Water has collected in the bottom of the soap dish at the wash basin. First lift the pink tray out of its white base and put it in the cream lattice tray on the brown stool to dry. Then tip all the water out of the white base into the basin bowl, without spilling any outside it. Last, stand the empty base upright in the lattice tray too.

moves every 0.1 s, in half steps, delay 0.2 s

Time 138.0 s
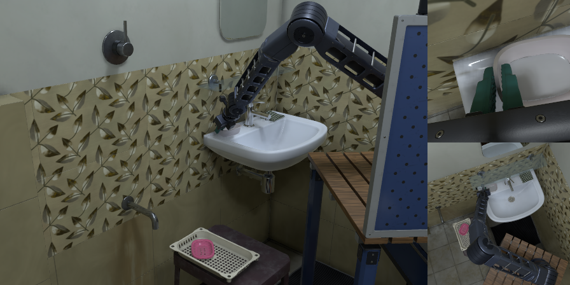C521 R505666730467573559577484562005e575536621

R500498500
R500492500
R500484500500500500506
R504474497
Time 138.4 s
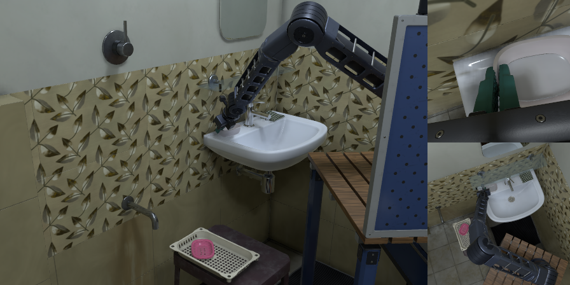C521 R505666730467573559577484562004e575536621

R506468494
R512466486
R514470482
R513478484
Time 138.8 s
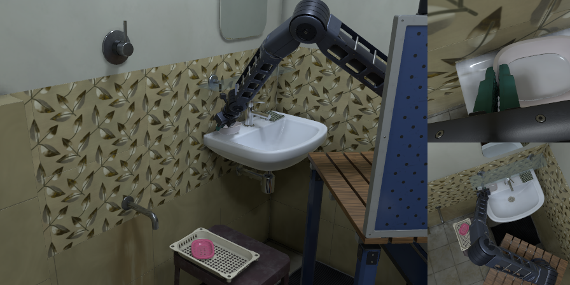C521 R506663730467573559577484562005e577534621

hold
hold
hold
hold
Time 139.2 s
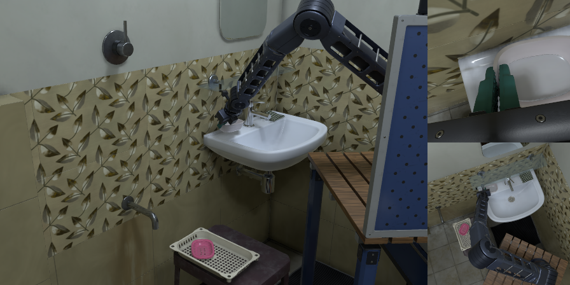C521 R508659728467573559577484562005e580530619

R520494497
R540490492
R573486487499498502500
R595486483499496502500
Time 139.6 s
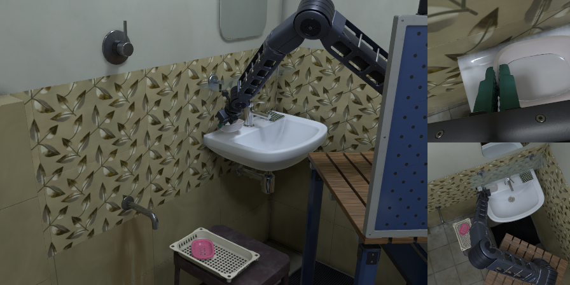C521 R509659728467573559577484562005e580530618

R614494482496494503500e538458480
R625504483493490505500e536460492
R627522487488486510500e530464521
R626538490484482514500e524468553
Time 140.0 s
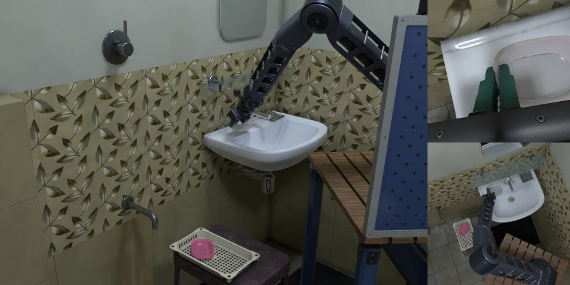C521 R523657725465573558575485564005e585525615

R618556495478478520500e518474598
R607568503472476523500e509486636
R590570510464474529500e497506657
R574568515456472531500e487528663
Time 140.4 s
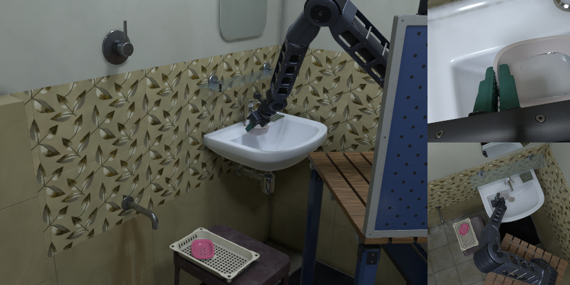C521 R541663724454575548570496572005e588520620

R558558520450472534500e490538676
R546542525444474536500e505538686
R536526531440478536500e522536696
R530502537432484538500e541530694
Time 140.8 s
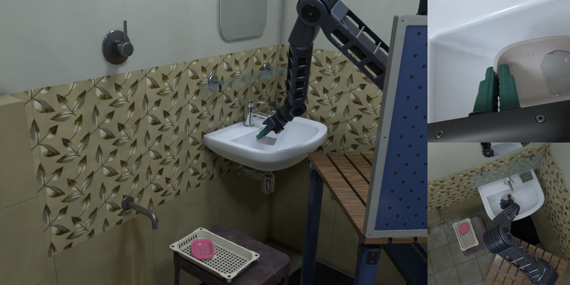C521 R551672726439574528559519578005e587522643

R527484542426488540500e552532691
R524468540420492543500e558536681
R520462535417496544500e560544668
R523462537417498544500e557554660
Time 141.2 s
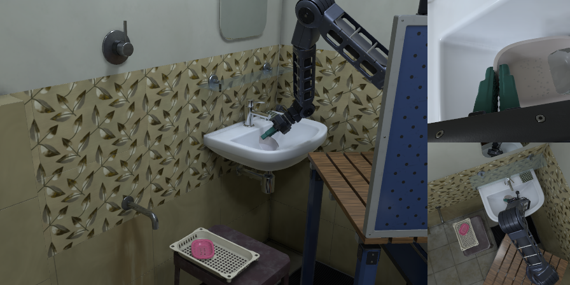C521 R556675730424565499545554571005e592527671

R531464544419500541500e559562652
R537470549430500537500e554562636
R536476547443500531500e548558614
R527486535461500522500
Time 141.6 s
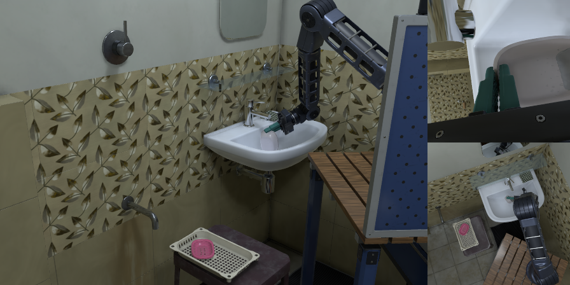C521 R561669736411537473526589537005e600534695

R515492519
hold
hold
hold
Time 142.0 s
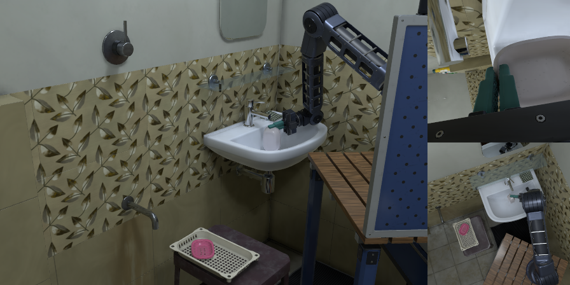C521 R565666741408520467515597517005e606541710

hold
hold
hold
hold
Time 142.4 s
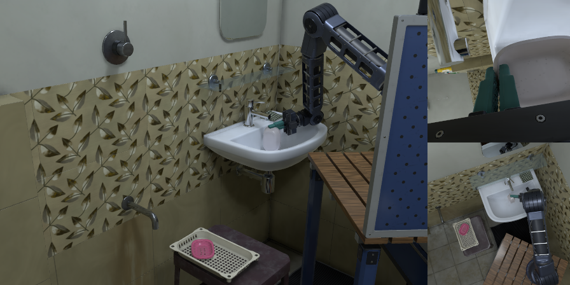C521 R565666742408519467514598516005e607541710

hold
hold
hold
hold
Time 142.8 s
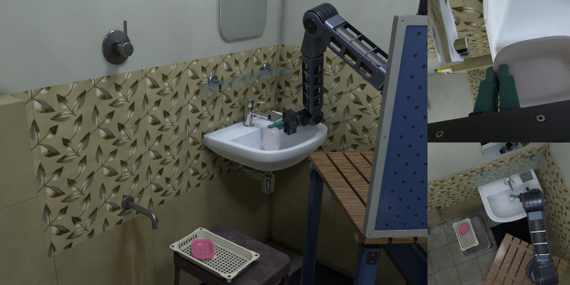C521 R565666742408519467514598516005e607541710

hold
hold
R508492489513492493500
R518482475527486487500
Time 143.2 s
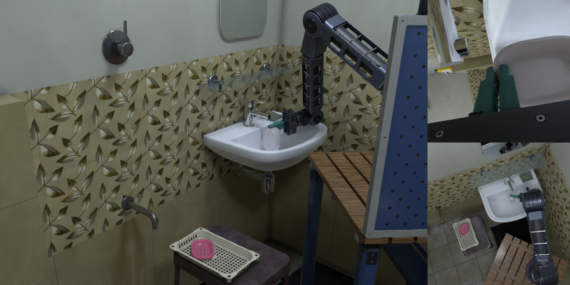C521 R565666742408519467514598516005e607541710

R520470459542478481500
R518462449553474478500e489416399
R506456442557470478500e489412385
R499454438557468478500e494410376
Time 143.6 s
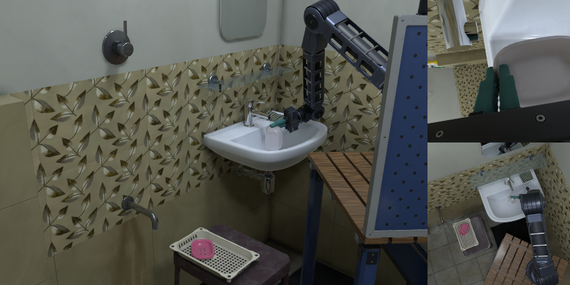C521 R567665739410527465518595527005e606537706

R490456438555468482500e499414379
R484458437553468485500e506420383
R478460436551468489500e509428387
R473464436549468492500
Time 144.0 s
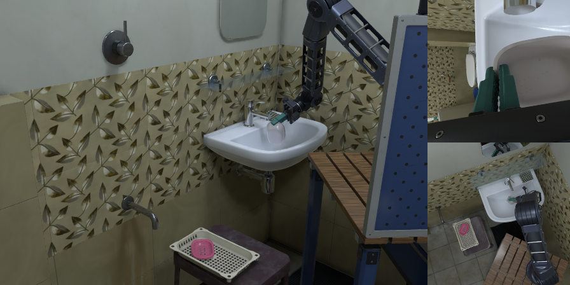C521 R567657729422549462521578559005e605523688

R470468434547468493500
R468472433545470497500
R466476432542470498500
R464478431541470499500e518458416
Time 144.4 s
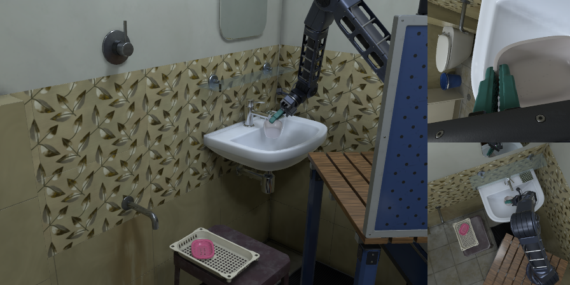C521 R563652721429561464513562578005e606513672

R463482430538468500500e515466422
R464486428535468503500e514470428
R462490427532468504500e513474437
R462490427531470505500e513478441
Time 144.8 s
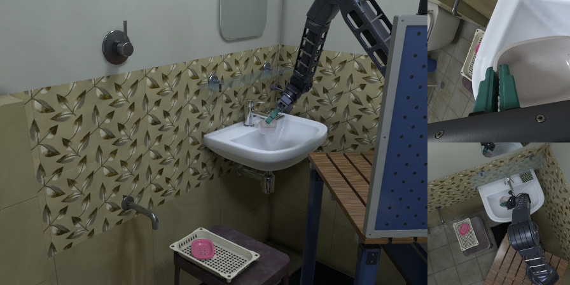C521 R557649709436570468498541591005e609506659

R460494426528470506500
R460496426528470508500
R459498424526468507500
R458502418525464509500
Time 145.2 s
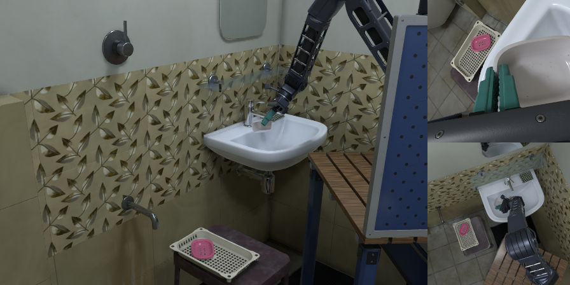C521 R551648698439573469482525595005e611502649

R448506402526458511500e495496450
R440512384526452514500e488502446
R433520367526446516500e477510442
R431528354524440515500e468518445
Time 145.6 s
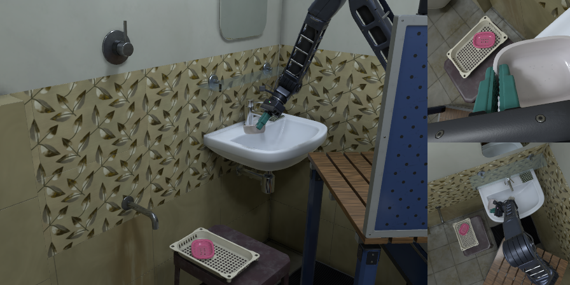C521 R544648685442575468463511592005e612501643

R431538345519436515500e458528448
R435548342517436516500e448538449
R438560344513436514500e437548453
R445570348509436514500e429558455
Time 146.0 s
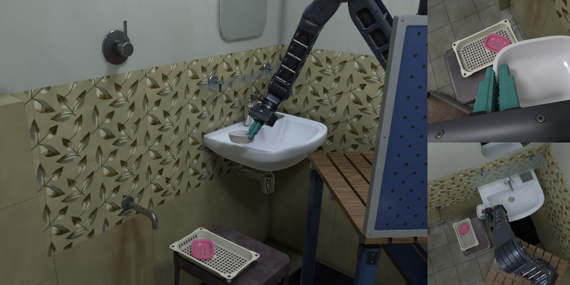C521 R534652663447575460436497577005e608503634

R454586353506434510500e420570459
R465598359504434509500e412582462
R476612367502434508500e406594463
R485624379502436505500e404604467
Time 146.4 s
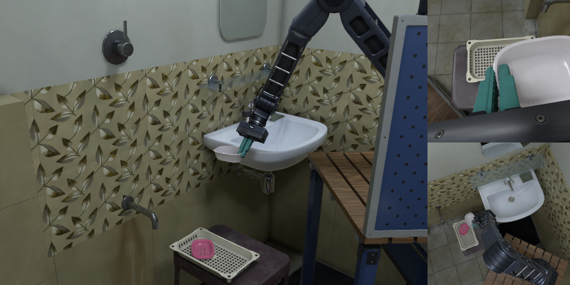C521 R525663641458574447415488551005e598511627

R497638392500436504500e402616468
R505646403501436503500e402626470
R512654418499436502500e404636471
R517658430499436502500e410644472
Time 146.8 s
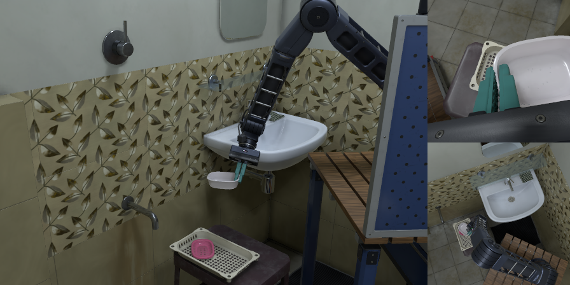C521 R523679624474574438404485524005e583525622

R520664445499436502500e415652473
R522666455500436500500
R521664466500440500500
R519654478500444500500
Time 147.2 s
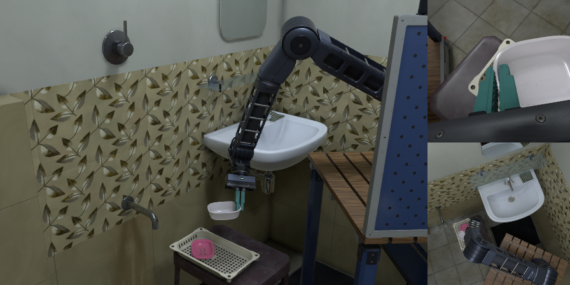C521 R525706611498573432402484486005e569547618

R514634487500458500500e455630483
R510608494500470500500e467604485
R505570496
hold
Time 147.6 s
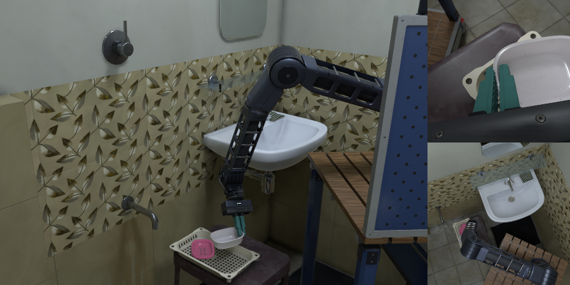C521 R528729608517573434410485459005e559570615

hold
hold
hold
hold
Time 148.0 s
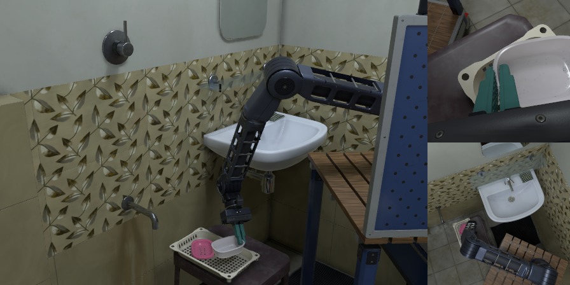C521 R528735607521573435412485455005e557578613

R502518501
R502536501
R502556501
R499562502
